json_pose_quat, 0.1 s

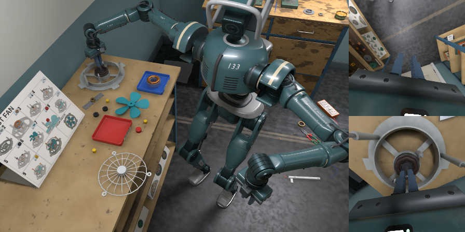R 266 -692 88, 0 0 -100, 99 10 0, 7. L 429 366 149, 0 0 -100, 20 98 0, 20. Base. Camera 903 475 1065, -48 -45 -75, -67 74 -2
{"right": {"position": [0.266, -0.692, 0.088], "rotation": [0.002, -0.669, -0.743, 0.001], "gripper": 0.007}, "left": {"position": [0.429, 0.366, 0.149], "rotation": [0.001, -0.100, -0.995, 0.001], "gripper": 0.020}, "base": [0.000, 0.000, 0.000]}

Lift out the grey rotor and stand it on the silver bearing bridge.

{"right": {"position": [0.266, -0.692, 0.091], "gripper": 0.000}}
